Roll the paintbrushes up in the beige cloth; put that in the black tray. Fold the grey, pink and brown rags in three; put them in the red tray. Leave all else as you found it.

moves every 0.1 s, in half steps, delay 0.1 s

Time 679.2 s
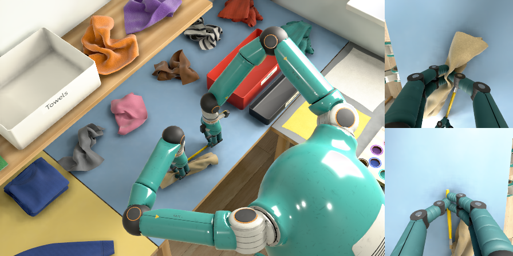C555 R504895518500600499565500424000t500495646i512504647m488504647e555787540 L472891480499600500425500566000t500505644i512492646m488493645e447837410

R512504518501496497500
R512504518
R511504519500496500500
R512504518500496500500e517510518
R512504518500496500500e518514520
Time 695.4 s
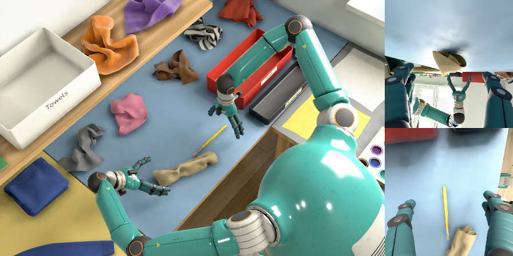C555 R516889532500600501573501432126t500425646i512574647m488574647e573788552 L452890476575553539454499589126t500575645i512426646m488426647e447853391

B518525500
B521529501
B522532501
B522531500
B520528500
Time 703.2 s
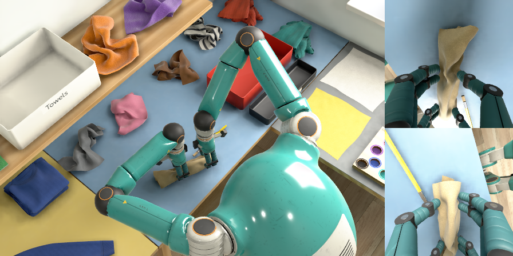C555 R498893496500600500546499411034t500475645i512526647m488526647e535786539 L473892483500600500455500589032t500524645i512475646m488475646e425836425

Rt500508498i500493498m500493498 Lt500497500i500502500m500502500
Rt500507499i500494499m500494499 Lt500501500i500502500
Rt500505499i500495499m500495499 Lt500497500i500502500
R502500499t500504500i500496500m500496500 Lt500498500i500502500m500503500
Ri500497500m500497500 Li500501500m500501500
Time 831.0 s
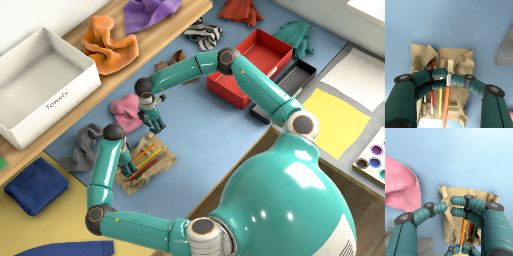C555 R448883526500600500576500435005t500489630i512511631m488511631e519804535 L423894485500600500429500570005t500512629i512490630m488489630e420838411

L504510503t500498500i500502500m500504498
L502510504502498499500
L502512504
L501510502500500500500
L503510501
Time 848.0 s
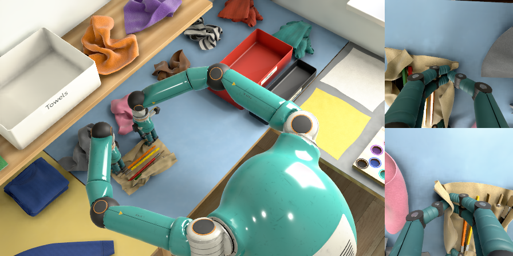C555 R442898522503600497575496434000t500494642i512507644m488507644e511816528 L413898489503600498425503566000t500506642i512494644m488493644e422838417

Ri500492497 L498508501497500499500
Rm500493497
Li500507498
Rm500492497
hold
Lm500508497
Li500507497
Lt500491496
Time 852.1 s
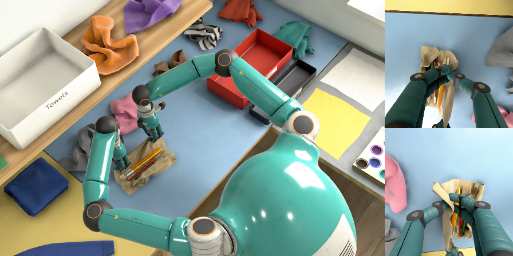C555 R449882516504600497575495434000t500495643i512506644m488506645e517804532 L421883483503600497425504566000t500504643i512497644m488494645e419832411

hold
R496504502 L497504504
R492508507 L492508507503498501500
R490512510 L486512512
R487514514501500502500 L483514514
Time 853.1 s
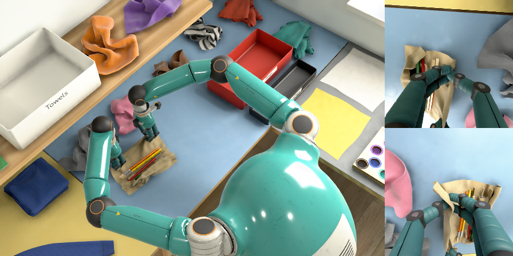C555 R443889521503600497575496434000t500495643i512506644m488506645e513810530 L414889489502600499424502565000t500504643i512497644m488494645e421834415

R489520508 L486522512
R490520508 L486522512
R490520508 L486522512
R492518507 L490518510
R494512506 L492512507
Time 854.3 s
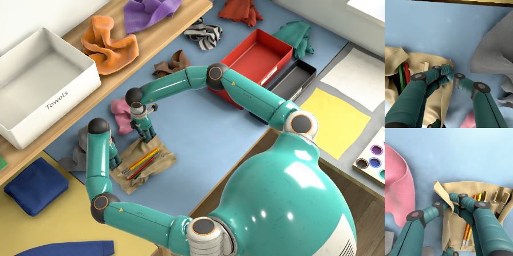C555 R441895523503600497575496434000t500495643i512506644m488506645e510816528 L410895492501600500424501565000t500504643i512497644m488494645e423836419

Lt500517502i500482502m500486501
Lt500520503i500481503m500483502
hold
Lt500506501m500494501
Li500497500
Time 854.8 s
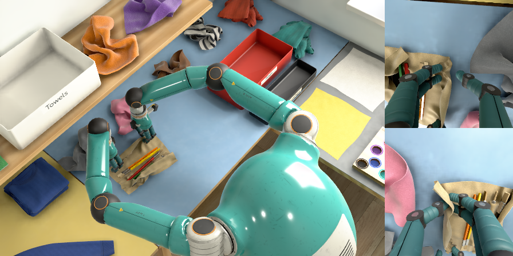C555 R441895523503600497575496434000t500495643i512506644m488506645e510816528 L410895492501600500424501565028t500524646i512478647m488478647e423836419

hold
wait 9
L502494499
L502488499
L503480496498500501500
L503476496
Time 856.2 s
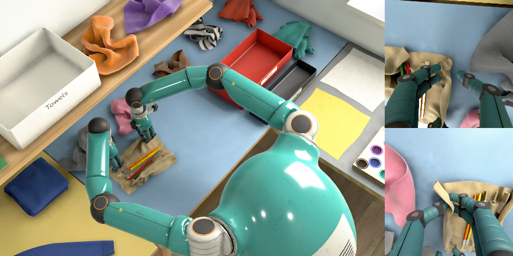C555 R441895523503600497575496434000t500495643i512506644m488506645e510816528 L410894492501600500424501565030t500524646i512477647m488477647e422835419

L503478496
L501484497
hold
hold
hold
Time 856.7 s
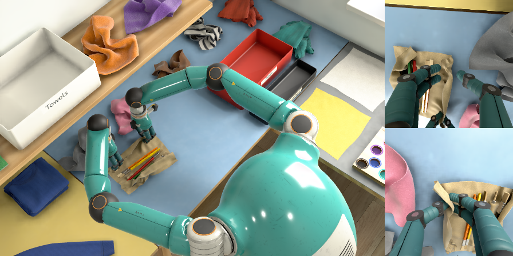C555 R441895523503600497575496434000t500495643i512506644m488506645e510816528 L411890492501600499424501565030t500524646i512477647m488477647e422834418

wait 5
L503506501
L503512501
L505520502500502500500
L505524502
L504522503
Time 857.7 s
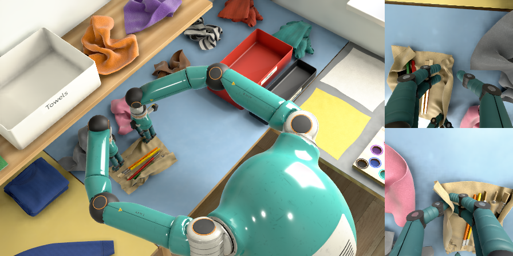C555 R441895523503600497575496434000t500495643i512506644m488506645e510816528 L412893492501600499425501566030t500524646i512477647m488477647e422835419

L503516501
L502508499
hold
hold
hold
L498502501
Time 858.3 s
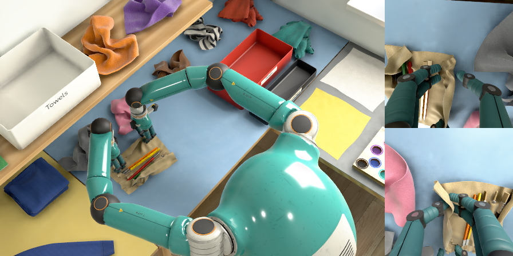C555 R441895523503600497575496434000t500495643i512506644m488506645e510816528 L412895492501600499425501566030t500524646i512477647m488477647e422837419

hold
L500504500
L500506500
L500508500
L500506500
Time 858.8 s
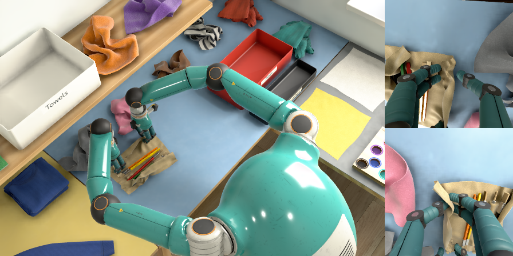C555 R441895523503600497575496434000t500495643i512506644m488506645e510816528 L412897492501600499425501566030t500524646i512477647m488477647e423837419

L500506500
L500506500
L500508500
L500506500
L500500500
hold
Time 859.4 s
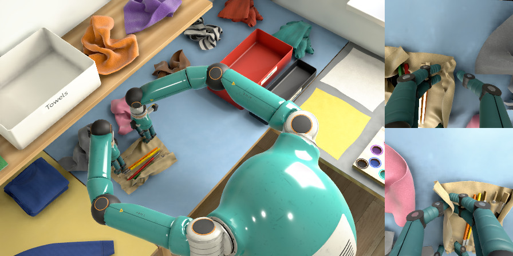C555 R441895523503600497575496434000t500495643i512506644m488506645e510816528 L412898492501600499425501566030t500524646i512477647m488477647e423838419

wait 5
L500502500
L500506500
L500508500
hold
L500510500
hold
Li500501500
L500508500
Lm500499500
hold
Lt500499500m500501500
Lt500496499i500503500m500503500
L500508500499500498500t500492498i500506499m500506499
L500506500t500488496i500509498m500509498
Li500508498m500508498
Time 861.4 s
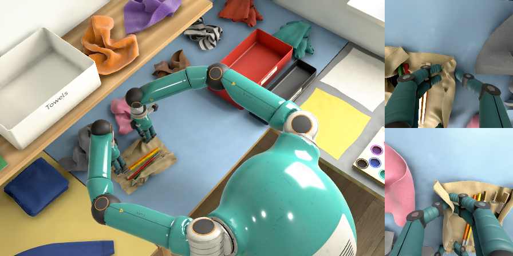C555 R441895523503600497575496434000t500495643i512506644m488506645e510816528 L412898492502600499425502566021t500518644i512480646m488480646e423838419

Lt500491497i500509498m500509498
L500504500i500506499
L500504500t500497500
L500504500m500502500
L500506500497500499500t500501502i500500501m500500501
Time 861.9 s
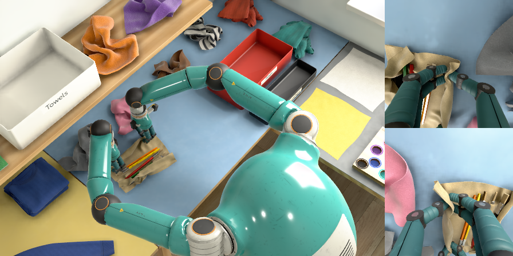C555 R441895523503600497575496434000t500495643i512506644m488506645e510816528 L412899492502600499425502566002t500508641i512489644m488489644e423838419

Lm500500501
Li500500501
Lt500499500i500501500m500502500
Li500502500
Lt500497499i500503500m500503500
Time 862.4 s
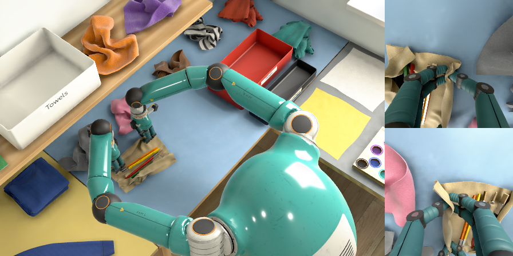C555 R441895523503600497575496434000t500495643i512506644m488506645e510816528 L412898492502600498425503566002t500509643i512489644m488490644e423838420

Lt500493498i500506499m500506499
L498506501499498498500t500492497i500506498m500506498
L498506501t500492497i500507498m500507498
Li500507498
Lt500492496m500508497
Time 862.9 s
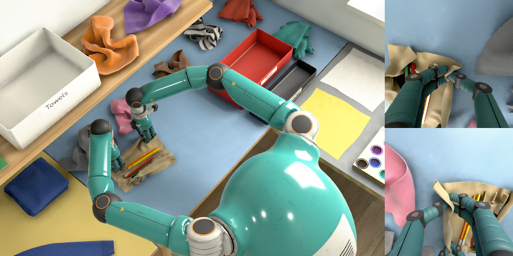C555 R441895523503600497575496434000t500495643i512506644m488506645e510816528 L412899492503600497424504565000t500506642i512492644m488492644e423838420

Li500508497
Lt500491496
L498504501
hold
Lm500508497
L499506498
hold
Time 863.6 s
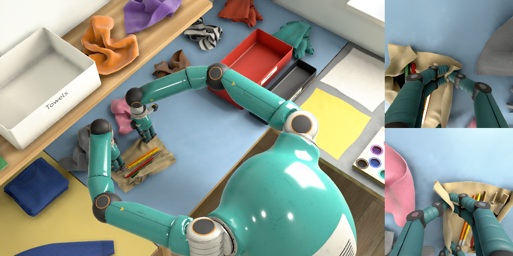C555 R441895523503600497575496434000t500495643i512506644m488506645e510816528 L412898492503600497424504565000t500506642i512492644m488492644e423838420

hold
hold
R500498500 L499500498
R500496500 L501492497
R501492497501500502500 L504482495
R503490494 L508474493501502502500i500508497m500509497
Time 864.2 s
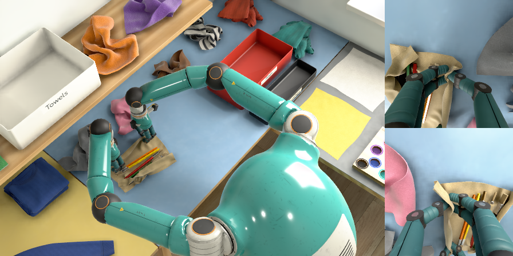C555 R441894523503600498575496434000t500495643i512506644m488506645e511815528 L413897491503600497424504565000t500505642i512492645m488492645e423837420

R508486493 L511472492
R510482492500498500500 L511474492
R511478492 L512474489i500508497
R514478488 L516476487t500490496
R516476487 L516476487
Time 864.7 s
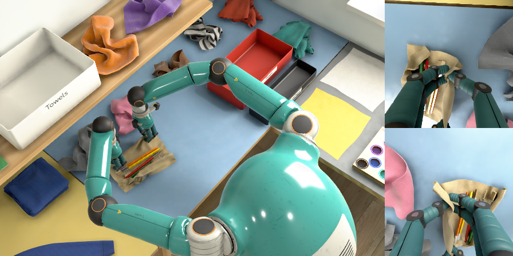C555 R443889520502600498576497435000t500495643i512506644m488506645e513810530 L416890489502600498425503566000t500506643i512492645m488492645e421834416

R516478487 L514476488t500490495m500509496
R516478487 L514478488t500490495i500509496m500510496
R514476488 L514478488
R514476488 L516476487
R516478487 L516476487
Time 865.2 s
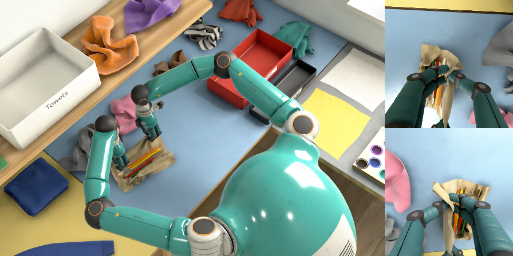C555 R447882517502600498576497435000t500495643i512506644m488506645e516805532 L420883485502600498425503566000t500505643i512492645m488492645e419832412

R516478487 L514478488
R516478487 L514478488
R516476487 L516476487
R516476487 L516476487
R514478488 L516478487
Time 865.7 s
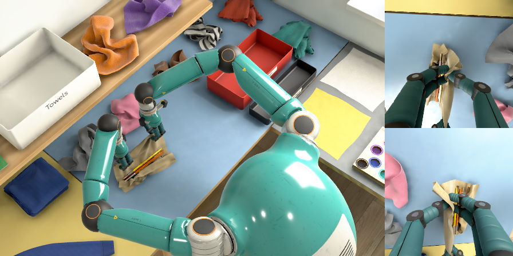C555 R452876513502600498576497435000t500495643i512506644m488506645e520800534 L424876481502600498425503566000t500505643i512492645m488492645e418829410

R514478488 L516478487
R516476487 L514476488
R516476487 L513476486
R514476488 L514476488e497478490
R514476488 L514478488e497468490
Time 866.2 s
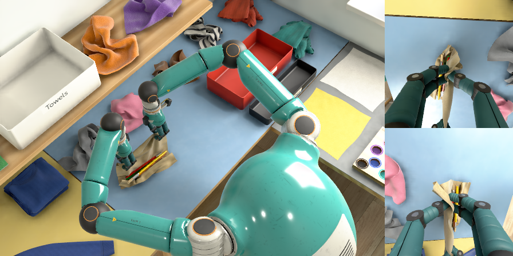C555 R455870510502600498576497435000t500495643i512506644m488506645e523795535 L428871478502600497425503566000t500505643i512492645m488492645e418825407

R510482490 L511482492e498474492
R508488493 L508488493
R504492498 L504492495
hold
hold
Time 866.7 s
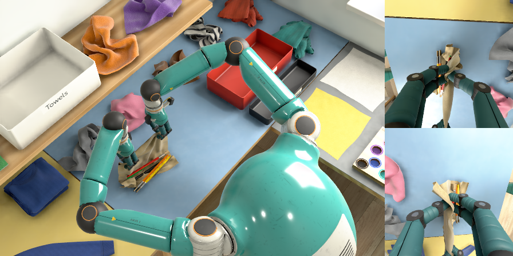C555 R457867508502600498576497435000t500495643i512506644m488506645e524793535 L430868477502600497425503566000t500505643i512492645m488492645e417822406

hold
hold
R500502500502500499500
hold
hold
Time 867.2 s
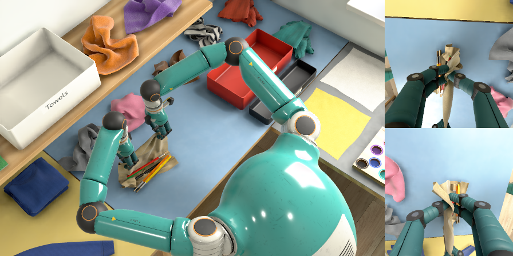C555 R457867508502600498576497435000t500495643i512506644m488506645e524793534 L430868477502600497425503566000t500505643i512492645m488492645e417822406

hold
hold
hold
hold
hold
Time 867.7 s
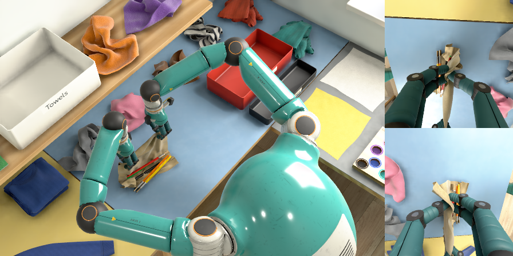C555 R457867508502600498576497435000t500495643i512506644m488506645e524793534 L430868477502600497425503566000t500505643i512492645m488492645e417822406

hold
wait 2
R502494499 L500494500
R502488499 L500488500
R500480500 L500480500
R500478500 L500476500
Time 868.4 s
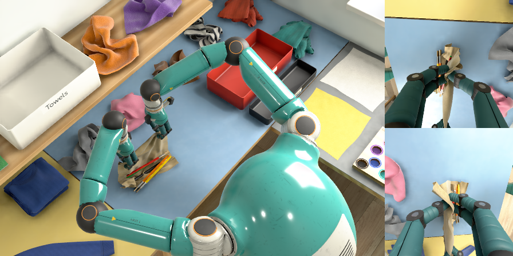C555 R457865508502600498576497435000t500495643i512506644m488506645e524792534 L430866477502600497425503566000t500505643i512492645m488492645e417821406

R500476500 L500474500503498501500
R500474500 L502474499e501476497
R499474498i500492497 L502474499500500500500e502470499
R501474497 L501474502e503472501
R502476499 L500474500
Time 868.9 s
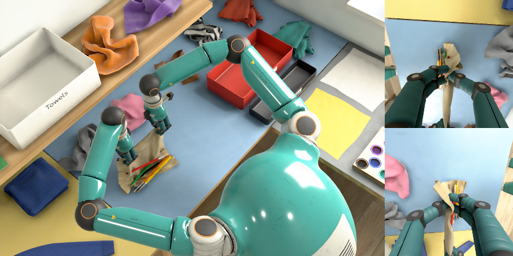C555 R457858508502600499576497435000t500495643i512506645m488506645e525789534 L430859477502600498424503565000t500505643i512492645m488492645e418815406

R500476500t500510496m500492497 L500474500
R500482500 L502480499
R500486500 L500486500e502484499
R500492500t500510495i500491496m500491496 L500492500e502484499
hold
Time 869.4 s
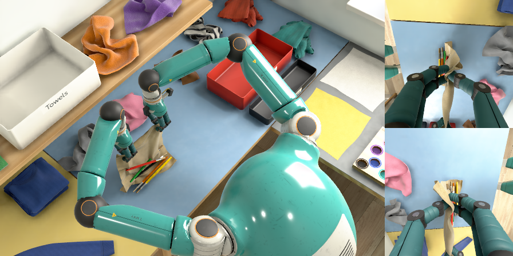C555 R457853508502600498576497435000t500495643i512507645m488507645e526787533 L430854477502600498424503565000t500505643i512492645m488492645e418811406

hold
hold
hold
hold
hold
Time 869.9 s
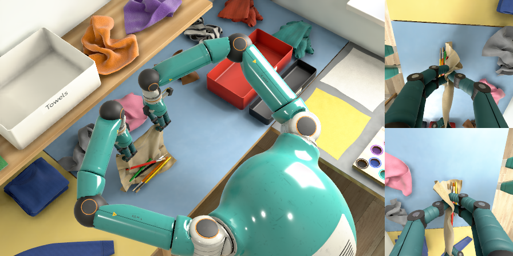C555 R457853508502600498576497434000t500495643i512506645m488506645e526787533 L430853477502600498424503565000t500505643i512492645m488492645e418811406

hold
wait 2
R500494500e502488495 L498494501
R498490501e502488495 L498488501
R496482502 L498482501
R497480504 L497480504e503482501
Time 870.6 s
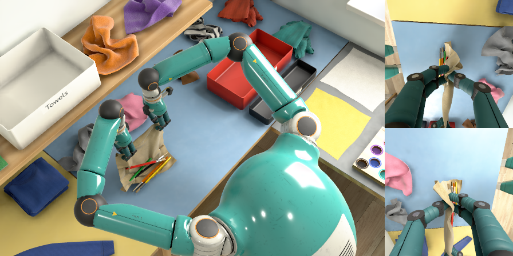C555 R457852508502600498575497434000t500495643i512506645m488506645e526786532 L430852477502600498424503565000t500505643i512492645m488492645e418809406

R497476504 L497476504e503476501
R497476504e503492496 L496476502e504476500
R495476503 L496476502e505478502
R496480502 L496478502502500499500
R495474503 L496476505
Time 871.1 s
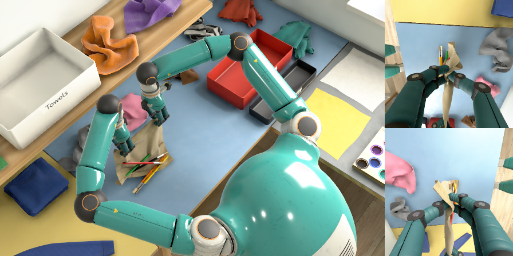C555 R456846509502600498575497434000t500495643i512506645m488506645e526784531 L429846478502600498424503565000t500505643i512492645m488492645e420804406

R497476504 L497476504e505480502
R497482504 L499482503e505480502
R498488501 L496486502e504484500
R498494501 Le503490501
L500498500
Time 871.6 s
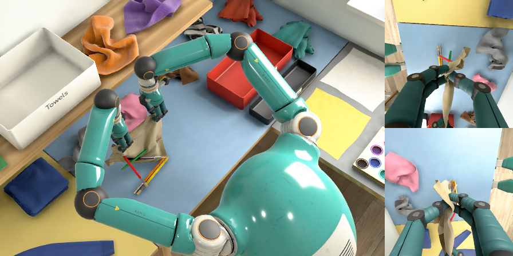C555 R456841510502600498575497434000t500495643i512506645m488506645e526782530 L428841478502600499424502565000t500505643i512492645m488492645e421800407

hold
hold
hold
hold
hold
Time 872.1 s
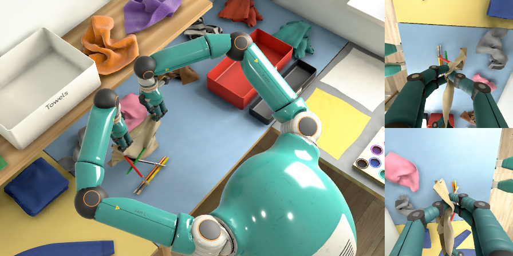C555 R455840510502600498575497434000t500495643i512506645m488506645e526782530 L428841478502600499424502565000t500505643i512492645m488492645e421800407

hold
hold
hold
hold
hold
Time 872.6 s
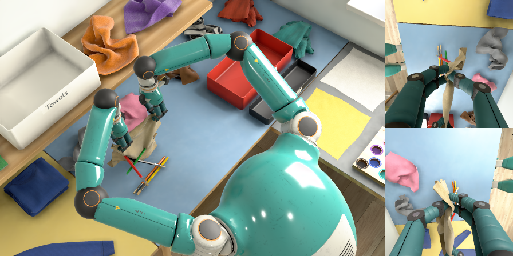C555 R455840510502600498575497434000t500495643i512506645m488506645e526782530 L428841478502600499424502565000t500505643i512492645m488492645e421800407

hold
hold
hold
hold
hold
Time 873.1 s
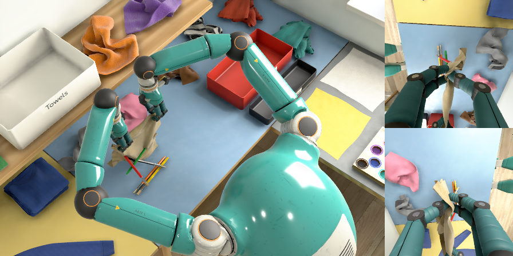C555 R455840510502600498575497434000t500495643i512506645m488506645e526782530 L428841478502600499424502565000t500505643i512492645m488492645e421800407

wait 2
B500496500
B500490500
B500484500
B500477500
B500472500
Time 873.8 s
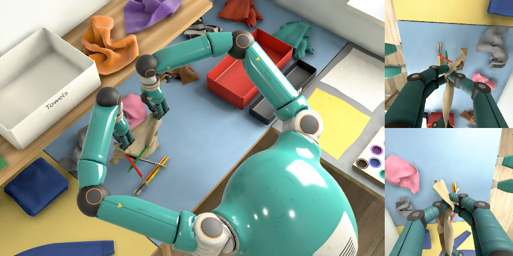C555 R459840513502600499575497434000t500495643i512506645m488506645e530782535 L431841482502600499424502565000t500505643i512492645m488492645e425800411

L501500502 B500469500
B500467500
B500466500
B500466500
B500469500
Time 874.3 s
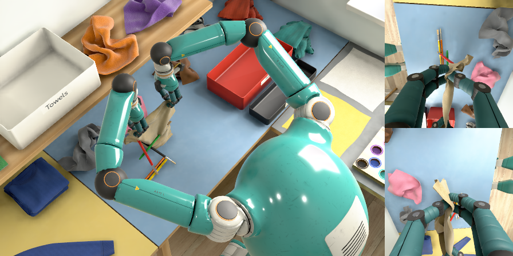C555 R470840527502600499575497434000t500495643i512506645m488506645e542782548 L443841495502600499424502565000t500505643i512492645m488492645e437800425

B500473500
B500478500
B500484500
B500490500
hold
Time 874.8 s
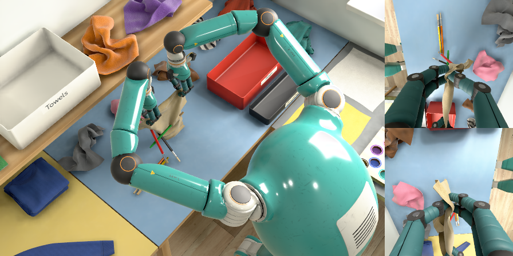C555 R478840537502600498575497434000t500495643i512506645m488506645e549782557 L451841505502600499424502565000t500505643i512492645m488492645e444800433

hold
hold
hold
hold
hold
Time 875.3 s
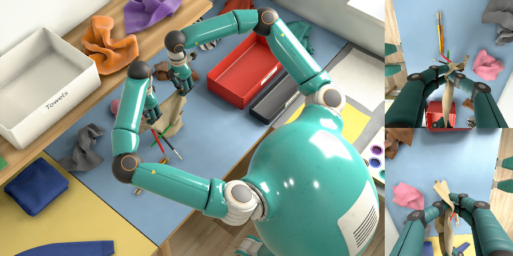C555 R478840536502600498575497434000t500495643i512506645m488506645e549782556 L451841505502600499424502565000t500505643i512492645m488492645e444800433

hold
hold
hold
hold
hold
